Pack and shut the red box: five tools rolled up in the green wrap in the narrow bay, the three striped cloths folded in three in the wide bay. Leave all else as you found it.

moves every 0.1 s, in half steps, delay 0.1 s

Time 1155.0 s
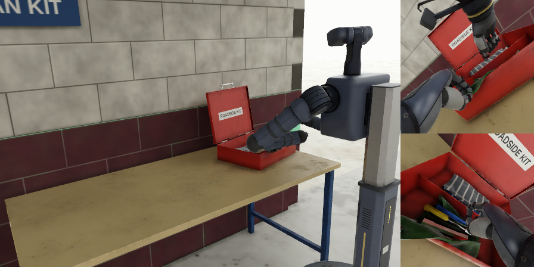C515 R607646733501600493428506569000t532578594i529610622m506540564r490538559l478538555e698621702 L599647697469588536557548433000t516455622i520442625m504444624r487447622l472446609e562609616

hold
hold
R482496508501500510500
R461494514502500520500
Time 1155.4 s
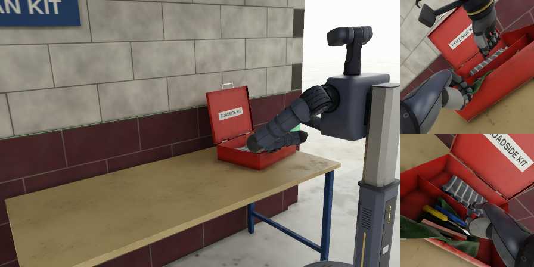C515 R606645733499600493428504569000t532578594i529610622m506540564r490538559l478538555e699621702 L599647697469588536557548433000t516455622i520442625m504444624r487447622l472446609e562609616

R455494517503500523500
R458494517504500521500
R473494510503500514500
hold
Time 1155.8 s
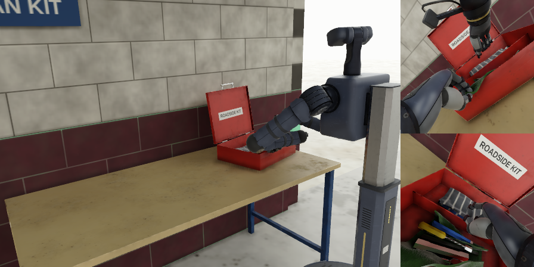C515 R597644737484599496428491569000t532578594i529610622m506540564r490538559l478538555e697621701 L599647697469588536557548433000t516455622i520442625m504444624r487447622l472446609e562609616

hold
hold
hold
Rt500493508i498500500m500500501
Rt497472524i493498501m500501503r500500501
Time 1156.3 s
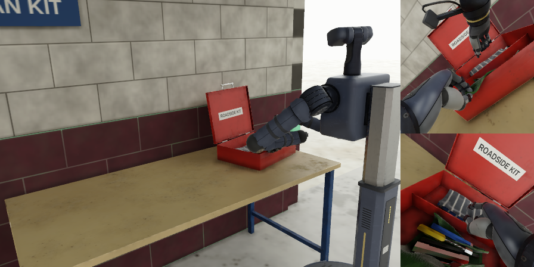C515 R596643737483598496428490569000t532578594i529610622m506540564r490538559l478538555e696621700 L599647697469588536557548433000t516455622i520442625m504444624r487447622l472446609e562609616

Rt491445531i491497502m501501506r500500502l500500501
Rt487424520i492496502m501502508r500501505l501500502
Rt487443506i493497501m500502507l500501504
Rt491464496
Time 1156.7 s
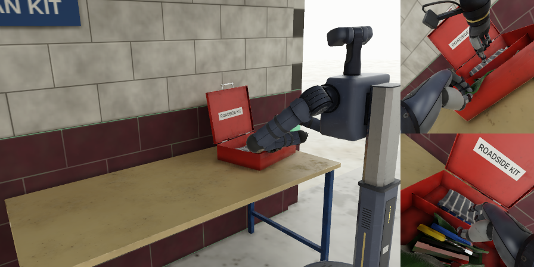C515 R596643737483598496428490569035t524524627i519607623m506542570r490538561l479538556e696622700 L599647697469588536557548433000t516455622i520442625m504444624r487447622l472446609e562609616

Rt495485496m500501502
Rr500501501l501500501
Rt499497499
Rr500501501
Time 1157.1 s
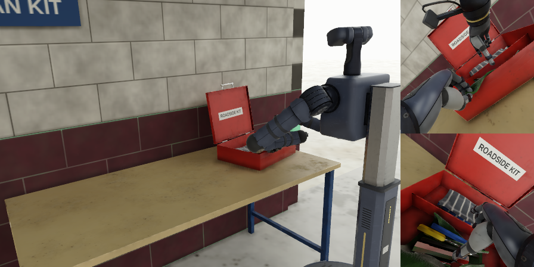C515 R596643737483598496428490569070t515489623i515606624m506543574r490539564l478539559e696622700 L599647697469588536557548433000t516455622i520442625m504444624r487447622l472446609e562609616

Rr500501501
R500502500501500503500t500511502i500488502r500501501
R498512499500498507500t500517502i500482502
R498520499501498510500t500515501i500485501
R498522499503500511500t500511500i500489500
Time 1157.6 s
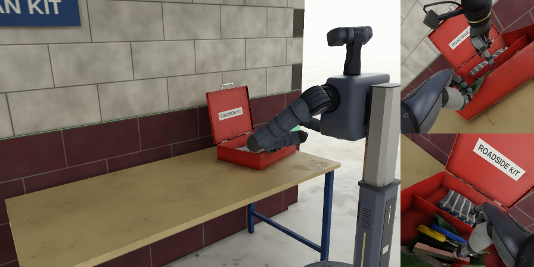C515 R596645737480598496428488568056t515498625i515594625m506543574r490540566l479539559e697622700 L599647697469588536557548433000t516455622i520442625m504444624r487447622l472446609e562609616

R498520499501500510500t500511500i500489500
R501512498t500513500i500488500
R501504498t500511500i500488500
Rt500509500i500488500
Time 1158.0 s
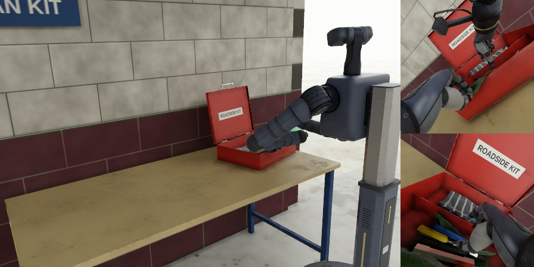C515 R596648737474597497429483568033t515513625i515578626m506543574r490540566l479539559e700624697 L599647697469588536557548433000t516455622i520442625m504444624r487447622l472446609e562609616

Rt500509500i500494500
Rt500509500i500494500
Rt500504499i500493499
Ri500497500
